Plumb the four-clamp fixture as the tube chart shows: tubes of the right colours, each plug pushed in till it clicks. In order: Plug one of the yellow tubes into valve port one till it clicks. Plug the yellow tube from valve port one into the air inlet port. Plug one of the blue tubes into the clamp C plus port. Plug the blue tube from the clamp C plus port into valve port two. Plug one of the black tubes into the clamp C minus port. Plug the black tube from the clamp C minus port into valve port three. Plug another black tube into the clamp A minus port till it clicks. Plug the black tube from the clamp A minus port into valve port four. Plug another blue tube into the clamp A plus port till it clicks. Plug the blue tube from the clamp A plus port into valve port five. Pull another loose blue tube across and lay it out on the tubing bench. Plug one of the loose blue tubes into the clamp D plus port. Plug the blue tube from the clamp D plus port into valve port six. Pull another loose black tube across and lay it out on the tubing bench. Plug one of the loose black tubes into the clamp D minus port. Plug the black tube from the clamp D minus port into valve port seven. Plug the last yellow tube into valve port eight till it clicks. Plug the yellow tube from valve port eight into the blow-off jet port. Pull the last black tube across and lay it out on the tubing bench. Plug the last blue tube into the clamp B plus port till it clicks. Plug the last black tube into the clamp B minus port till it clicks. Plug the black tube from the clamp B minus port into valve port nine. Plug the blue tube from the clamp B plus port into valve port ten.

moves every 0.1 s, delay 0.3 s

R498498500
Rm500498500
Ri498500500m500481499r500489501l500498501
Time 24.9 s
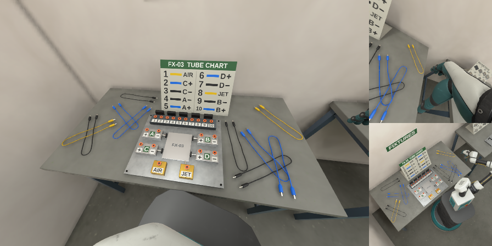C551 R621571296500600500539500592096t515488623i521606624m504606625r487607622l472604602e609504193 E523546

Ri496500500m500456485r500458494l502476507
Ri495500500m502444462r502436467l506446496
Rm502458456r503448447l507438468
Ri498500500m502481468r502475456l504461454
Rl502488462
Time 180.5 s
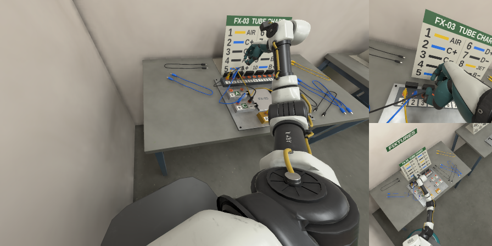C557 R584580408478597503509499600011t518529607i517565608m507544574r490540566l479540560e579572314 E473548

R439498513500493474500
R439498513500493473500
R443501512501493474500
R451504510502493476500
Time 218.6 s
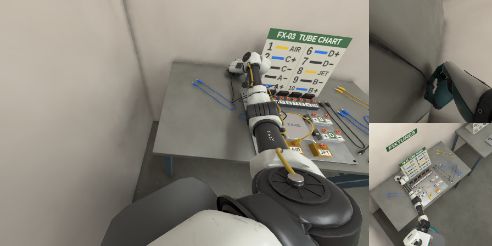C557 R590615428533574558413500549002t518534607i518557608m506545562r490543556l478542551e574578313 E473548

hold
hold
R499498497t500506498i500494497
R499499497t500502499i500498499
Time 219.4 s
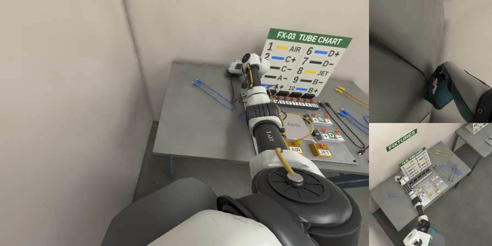C557 R590616428533574558413500549003t518534607i519558609m506545562r490543556l478542551e574579313 E473548

R499491497t500497500i499506500m500498507l500499503
R499486497i499503500m500499508r500498507l501498506
R500482497t500502499m500500506l500499503
R500480498m500500505r500500504
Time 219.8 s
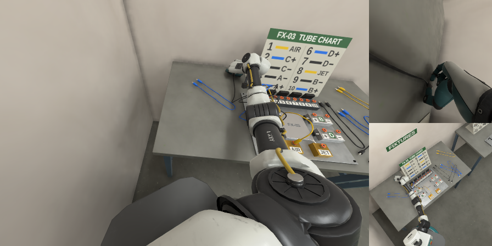C557 R590616428533574558413500549012t518527607i518564608m506544565r490542558l478541552e574579313 E473548

R500481498r500500502l500500502
R499484498m500500502r500500502
R499489497r500500502
R500493498l501500502
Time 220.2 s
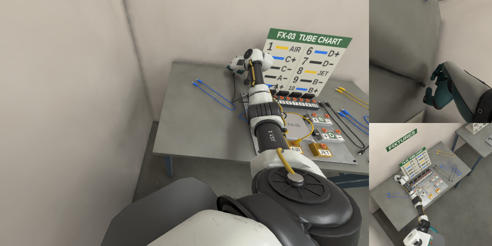C557 R590608428533574558413500549011t518528606i518565608m506543573r490541564l478540557e576577313 E473548

hold
R499497498
hold
hold
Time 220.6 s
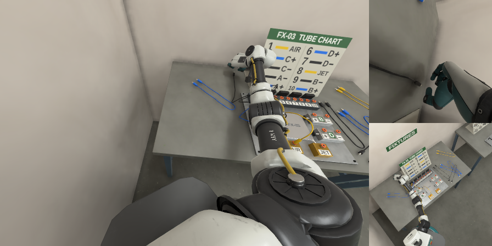C557 R590606428533574558413500549011t518528606i518565608m506543574r490541566l479539559e576577313 E473548

hold
R501496496503500499500
R502495495505500497500
R502497495506500496500
R501499496506500497500
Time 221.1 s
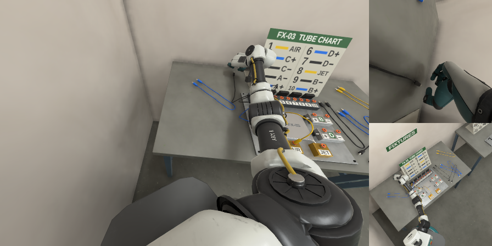C557 R590606428533574558413500549011t518528606i518565608m506543574r490541566l479539559e577577312 E473548

R500500496504500498500
R500500497
hold
hold
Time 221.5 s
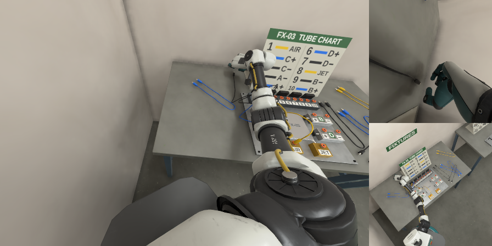C557 R591605427536568564413500549011t518528606i518565608m506543574r490541566l479539559e581581308 E473548

hold
R499498498
hold
R499498499
R498498499
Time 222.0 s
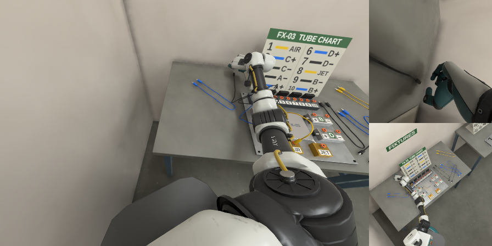C557 R591606427536567564413500549011t518528606i518565608m506543574r490541566l479539559e581581308 E473548

hold
hold
hold
R500505499
R500512499500499500500
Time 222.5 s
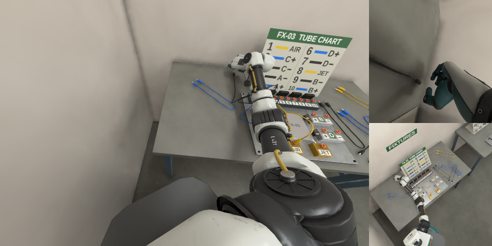C557 R591606427536567564413500549011t518528606i518565608m506543574r490541566l479539559e580582308 E473548

R499515499
R500513499501499500500
R500512499
R500511498
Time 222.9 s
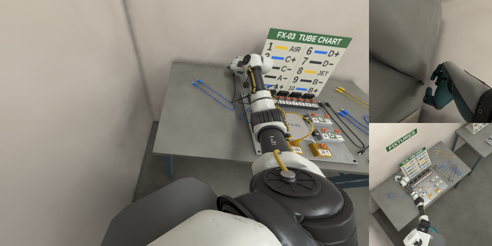C557 R591611427536568564412500548011t518528606i518565608m506543574r490541566l479539559e579582308 E473548

R499507498
R499505498t500505500i501495500
R499503498
R499501498i500495500
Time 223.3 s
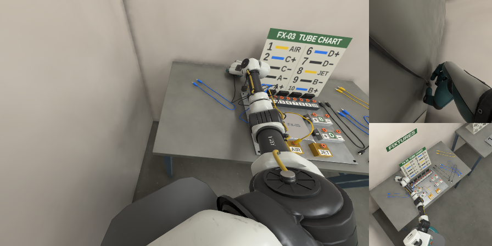C557 R591616428535567565412500548011t518528606i518565608m506543574r490541566l479539559e578583308 E473548

Ri500495500
Ri500495500
Rt500502500i500495500
Rt500501499i500498498
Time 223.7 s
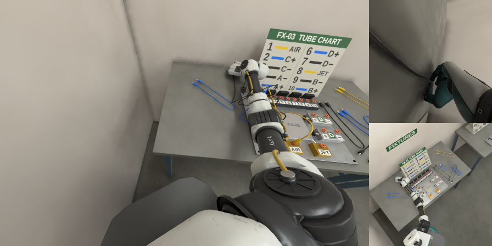C557 R591617428535567566412499548004t517533606i518561608m506543574r490541566l479539559e578583309 E473548

R501499497t501507496i502493495m500500498r500500498l500500498
R501495497t502512493i503487492m500500497r500500497
R500489497t502513493m500500497l501500497
R500485498t501512495i501487494m500500497r500500497
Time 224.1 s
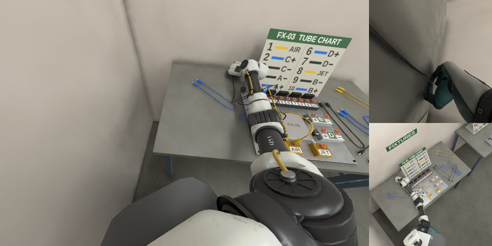C557 R591617428535567565412499548002t517534605i518559607m506543574r490541565l479539559e578583309 E473548

R499482498t501507498i498491496m500500497r500500497l501500498
R499481498t501504499i497493497m500500497l500500498
R499487498t502505498m500500497r500500497l500500498
R500493498m500500497l500500498
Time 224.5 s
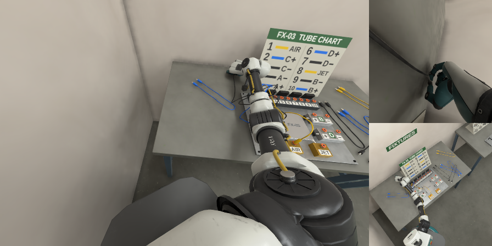C557 R591612428535567565412500548000t517535605i522558608m506543570r490540562l479539556e579582308 E473548

Ri500494496m500500497r500501497l500501498
hold
Rm500501498r500501498l500501498
hold
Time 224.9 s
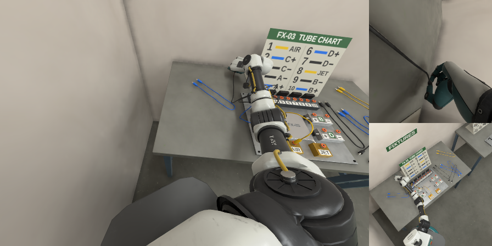C557 R591610428535567565412500548001t518534606i519558608m506543566r490540559l479540554e580582308 E473548

Rm500501498r499501498l500501499
R499491498
R499479497
R498462496
R498447494
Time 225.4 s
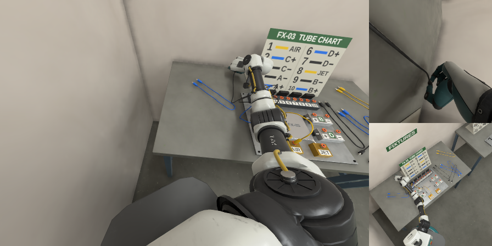C557 R591610428535567565412500548002t519534606i518558608m506545564r490542557l479541552e580582308 E473548

R498437491500504500500
R498432489500510500500
R496442483500517500500
R494458477500524500500t500507496i502493496r500501500
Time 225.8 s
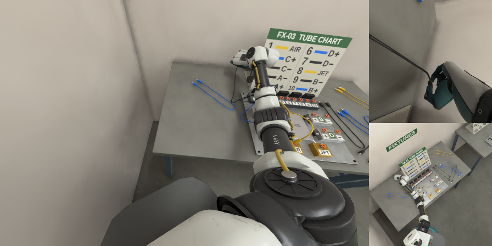C557 R591597427535567565412500548002t519534606i518558608m506545563r490542556l478541551e582579308 E473548

R493478472500529500500t500509495i502492495
R493489471500532500500t500510495i502490494
R494497471499531502500t501511494i502489493
R494499473497529505500t501513493i502487492
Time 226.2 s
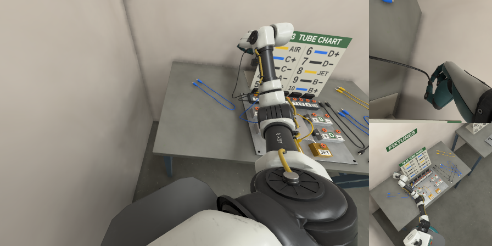C557 R590573419552567553428500570002t519534606i519558608m506545563r490542556l478542551e582579308 E473548

R495500478495525510500t501514492i501486491
R497499484493518516500l500500499
R499500490493512518500t502516492i502484490
R500500493495508516500
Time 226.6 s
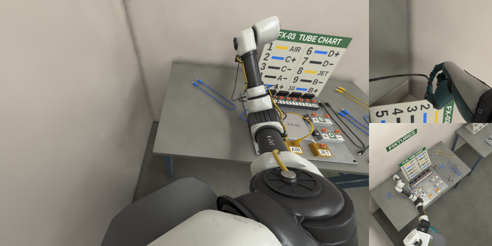C557 R589572408565570531458499591001t518535605i522557608m506545563r490543556l478542551e576583309 E473548

R499500495497504511500t502511495i501488493
Rt501507497i501492496m500501499r500501499
R499497498499500502500
Ri497492495
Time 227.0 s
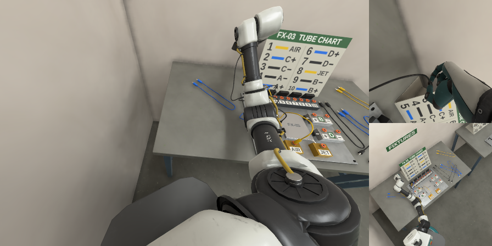C557 R587573403550586511479500598002t518534606i519558608m506545563r490543556l478542551e574580313 E473548

R499498499
hold
Ri501493496m500499501 B498500494
B495501479
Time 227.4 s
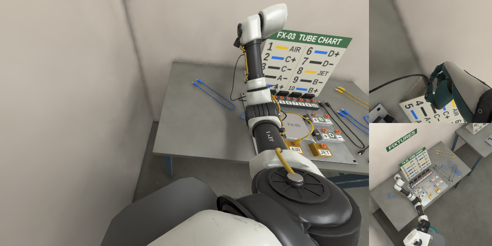C557 R587573403547588510479500598002t518534606i519557608m506546562r490544555l478542550e574579313 E473548

R501497497501500500500 B491503461
B488504447
B486504441
B486504440
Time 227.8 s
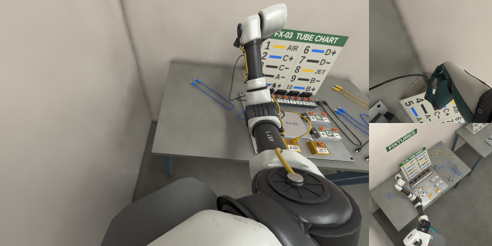C557 R587574402547587510479500598002t518534607i519557608m506545563r490544555l478542550e577579310 E473548

B488504447
B491503461
B495502479
hold
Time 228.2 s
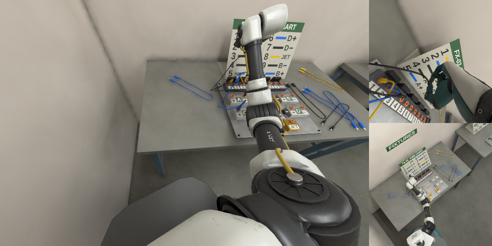C557 R587573403547587511479500598002t518534607i519557608m506545563r490544555l478542550e574579313 E473548

hold
hold
hold
hold
